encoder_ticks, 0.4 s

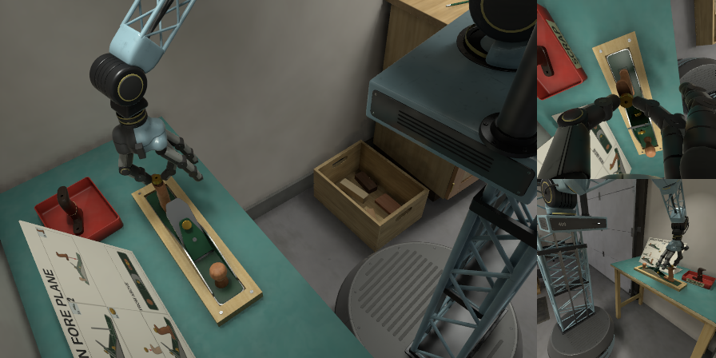R joints -10 74 56 93 -74 56 -147, 559 510 156, 1 1 -100, -49 -87 -1, 19, tips 0 -23 175, 30 95 176, 0 20 178, -30 98 175. Torso joints 728. Base. Camera -190 749 923, 53 -41 -75, -68 -73 -8
1938,2894,2682,3110,1201,2683,372,19,0,-23,175,30,95,176,0,20,178,-30,98,175,728,0,0,2048

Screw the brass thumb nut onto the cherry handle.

1810,2775,2461,3105,1442,2521,700,4,0,-16,173,30,95,176,0,10,173,-30,98,175,728,0,0,2048
